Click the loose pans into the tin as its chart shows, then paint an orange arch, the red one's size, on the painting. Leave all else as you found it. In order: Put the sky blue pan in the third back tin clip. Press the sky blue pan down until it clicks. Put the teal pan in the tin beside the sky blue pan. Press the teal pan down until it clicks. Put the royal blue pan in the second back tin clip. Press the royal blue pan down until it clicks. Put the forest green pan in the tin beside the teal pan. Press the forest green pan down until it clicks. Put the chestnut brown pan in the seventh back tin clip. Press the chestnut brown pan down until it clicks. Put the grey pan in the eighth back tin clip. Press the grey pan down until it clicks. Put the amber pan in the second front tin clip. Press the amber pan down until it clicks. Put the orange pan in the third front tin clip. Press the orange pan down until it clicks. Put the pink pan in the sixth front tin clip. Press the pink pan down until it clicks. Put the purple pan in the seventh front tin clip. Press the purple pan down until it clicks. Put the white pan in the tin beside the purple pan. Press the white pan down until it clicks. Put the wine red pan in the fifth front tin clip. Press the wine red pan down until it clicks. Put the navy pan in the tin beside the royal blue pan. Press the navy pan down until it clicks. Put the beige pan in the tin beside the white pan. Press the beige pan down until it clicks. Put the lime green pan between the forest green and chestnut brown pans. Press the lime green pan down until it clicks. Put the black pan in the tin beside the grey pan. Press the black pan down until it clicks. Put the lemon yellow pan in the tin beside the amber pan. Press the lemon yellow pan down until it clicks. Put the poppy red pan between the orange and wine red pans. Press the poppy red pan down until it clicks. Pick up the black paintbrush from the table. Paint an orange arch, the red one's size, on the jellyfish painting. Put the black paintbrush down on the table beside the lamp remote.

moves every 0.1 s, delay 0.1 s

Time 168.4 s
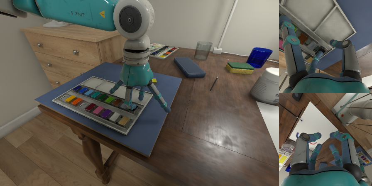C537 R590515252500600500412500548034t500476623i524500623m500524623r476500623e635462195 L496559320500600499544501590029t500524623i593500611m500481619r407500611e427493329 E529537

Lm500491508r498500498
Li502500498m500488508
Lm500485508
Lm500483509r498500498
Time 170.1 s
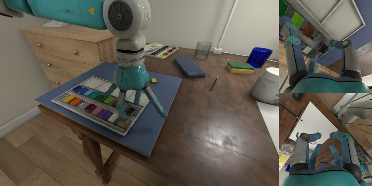C537 R590515252500600500412500548034t500476623i524500623m500524623r476500623e635462195 L494557314499600498544502590048t500524623i592500612m500463625r408500612e425493329 E529537

L501503504m500515497r498500498
Lm500503500r498500498
L499498497
L498497496m500499501
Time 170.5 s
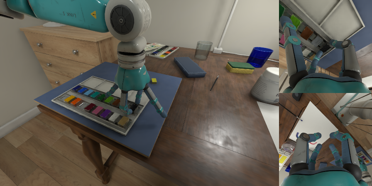C537 R590515252500600500412500548034t500476623i524500623m500524623r476500623e635461195 L494558315500600500544501590031t500524623i592500612m500479622r410500614e425493329 E529537

L498492498m500498501r496500497
L500487502m500498501
L506490511
L510497518r497500497e506493503
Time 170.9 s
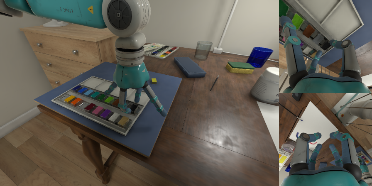C537 R590515252500600500412500548034t500476623i524500623m500524623r476500623e635461195 L494555315500600500544500590033t500524623i592500612m500477623r408500612e425491329 E529537

L507502513m500499500r497500497
L502504504r497500497
L499505500
L499507499r497500497
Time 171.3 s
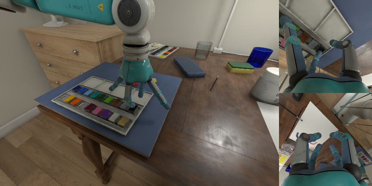C537 R590515252500600500412500548034t500476623i524500623m500524623r476500623e635461195 L496556320500600500544501590034t500524623i592500612m500477623r407500612e427491330 E529537

L500510499r497500497
L500512499
L500511500
Lm500497504
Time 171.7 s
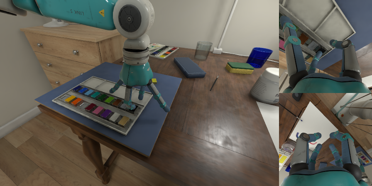C537 R590515252500600500412500548034t500476623i524500623m500524623r476500623e635462195 L496558320499600499544501590032t500524623i592500612m500478620r408500612e427492330 E529537

hold
Lm500496505
L500507501m500495506
L500500501i504500496
L500492501m500494507
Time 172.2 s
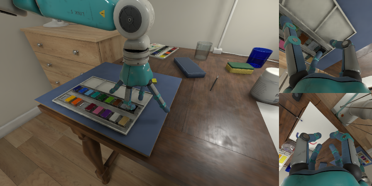C537 R590515252500600500412500548034t500476623i524500623m500524623r476500623e635462195 L496558320499600499544501590032t500524623i592500612m500478621r408500612e427491330 E529537

L500486500
L501482502501499499500m500497502
L506486514501494500500m500502498
L513492528500488500500m500504497
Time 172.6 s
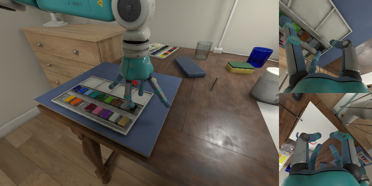C537 R590515252500600500412500548034t500476623i524500623m500524623r476500623e635461195 L497553321500600500542500591038t500524623i592500612m500473627r408500612e427488330 E529537

L520497542500483500500m500503497
L523498549501480500500
L525499553501479500500
L523501550501480500500
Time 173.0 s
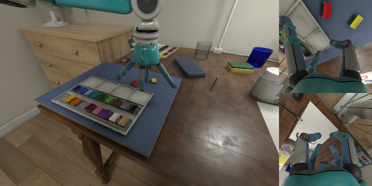C537 R590515252500600500412500548034t500476623i524500623m500524623r476500623e635461195 L505552339499600500517501598034t500524623i592500612m500476623r408500612e437488331 E529537

L518502540501484500500
L512502526501489499500
L506500512501494499500
L501499503
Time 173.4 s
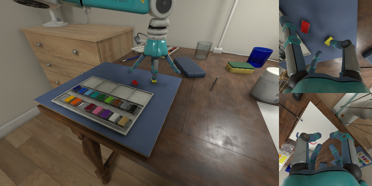C537 R590515252500600500412500548034t500476623i524500623m500524623r476500623e635461195 L512553355500600499496501600034t500524623i592500612m500476623r408500612e446489330 E529537

hold
hold
L500506500500499500500
L500512501
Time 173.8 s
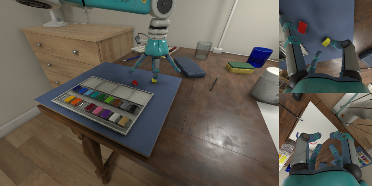C537 R590515252500600500412500548034t500476623i524500623m500524623r476500623e635461195 L512554355500600500495500600034t500524623i592500612m500476623r408500612e446489330 E529537

L500515501500499500500
L500513500t500496500m500504500
L500511499500499500500t500495500m500505500
L500507499t500495500m500505500
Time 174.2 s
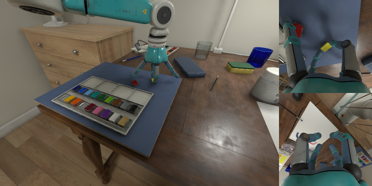C537 R590515252500600500412500548034t500476623i524500623m500524623r476500623e635461195 L512560355500600499493501600029t500521623i592500612m500479623r408500612e447492328 E529537

L500503499t500497500
L499500499t500497498i504500497m500505498
L499493499t500493496i501500499m500510495r499500499
L497484499t500491496i498500502m500513494r502500502
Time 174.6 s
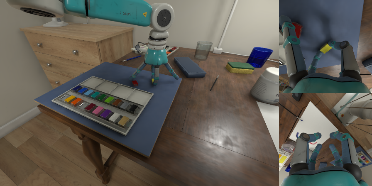C537 R590515252500600500412500548034t500476623i524500623m500524623r476500623e635461195 L512560355500600499493501600025t500519623i594500611m500481623r408500612e447492328 E529537

L485481494501503500500i494500504r504500503
L470486488500506500500i495500504r504500503
L454493483499508500500i495500504r504500503
L445497479499510500500i494500504r504500503
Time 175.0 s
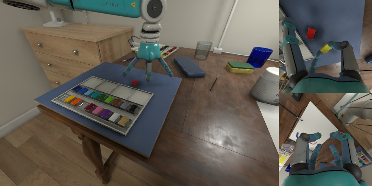C537 R590515252500600500412500548034t500476623i524500623m500524623r476500623e635461195 L500555351500600500501500600024t500519623i589500615m500481622r412500616e433489330 E529537

L441499477500511500500
L441499477500511500500
L441499477499511500500i497500502
L442499477499511500500i496500502
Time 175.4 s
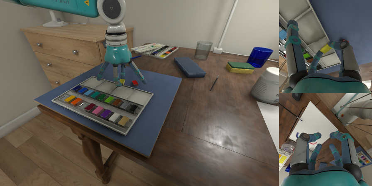C537 R590515252500600500412500548034t500476623i524500623m500524623r476500623e635461195 L478555342500600501515499599024t500519623i583500618m500481622r415500618e413486328 E529537

L441499477499511500500
L441499478499511500500
L442501478499510500500i498500501
L444503478499510500500
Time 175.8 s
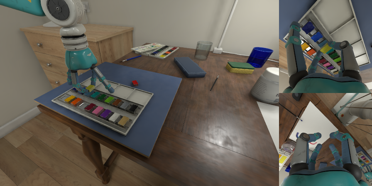C537 R590515252500600500412500548034t500476623i524500623m500524623r476500623e635461195 L450555331500600500533500594024t500519623i579500620m500481622r416500618e385475315 E529537

L456504482500508500500i498500501
L469503488500506500500
L484501494
hold
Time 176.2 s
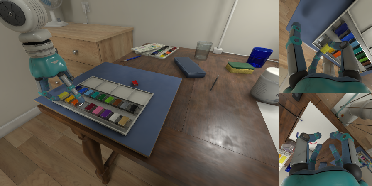C537 R590515252500600500412500548034t500476623i524500623m500524623r476500623e635462195 L436556326500600500542500591024t500519623i577500621m500481622r416500618e376467307 E529537

hold
hold
L499499505500501500500
L499500509500502500500
L500502507
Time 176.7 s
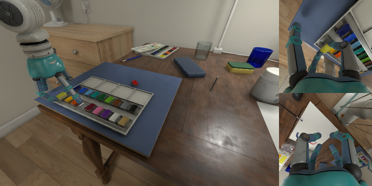C537 R590515252500600500412500548034t500476623i524500623m500524623r476500623e635462195 L435557327500600500543500590024t500519623i577500621m500481622r416500618e377468307 E529537

L500504502
L500505499
L500504499t500494497i499500500m500509496
Lt500498499m500503499
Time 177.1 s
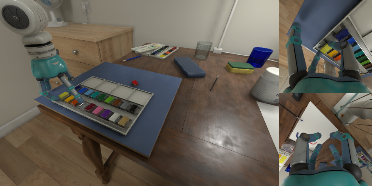C537 R590515252500600500412500548034t500476623i524500623m500524623r476500623e635461195 L435559328500600500543500590024t500519623i577500621m500481622r416500618e377469308 E529537

L499500500t500501500i501500500m500499500
Lt500502500i501500500m500498500
Lt500503500m500497500
hold
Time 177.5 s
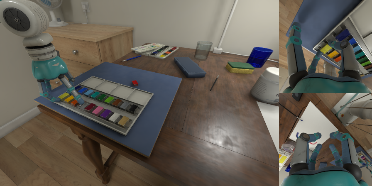C537 R590515252500600500412500548034t500476623i524500623m500524623r476500623e635461195 L435559329500600500543500590029t500521623i578500621m500479623r416500618e377469308 E529537

hold
L500499499m500499500
L500497499
L500490499
L499483498i502500499r499500499
L494487488t500501500i510500494r495500496
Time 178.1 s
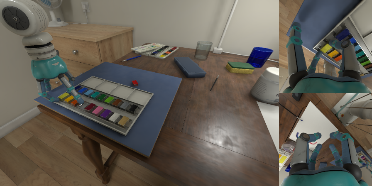C537 R590515252500600500412500548034t500476623i524500623m500524623r476500623e635461195 L435558328500600500543500590031t500522623i578500621m500478622r416500618e377468308 E529537

L491495479i514500491m500499500
L493502483i513500491r489500492
L497504493i509500493m500499501
L500506499i506500495r493500494
